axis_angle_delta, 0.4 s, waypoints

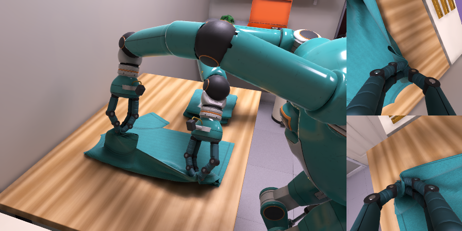R 413 214 52, 12 59 -80, 82 -51 -26, 1, tips 0 -13 146, 12 5 147, -12 6 147. L 648 133 119, 8 42 -90, 70 62 35, 0, tips 0 6 147, 12 -5 147, -12 -6 147. Base. Camera 403 811 572, 12 -86 -50, -99 -15 2

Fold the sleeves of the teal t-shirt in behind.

right position: 0.1 1.9 -0.1; rotation: -0.54 0.53 -0.66 9.8; gripper: 0.0; thumb: 0.0 1.6 -0.8; index: 0.0 -1.2 -0.5; middle: 0.0 -1.2 -0.5
left position: 0.7 4.2 1.1; rotation: -0.99 0.11 0.00 4.2; thumb: 0.0 -3.2 -2.1; index: 0.0 2.5 -1.4; middle: 0.0 2.5 -1.4
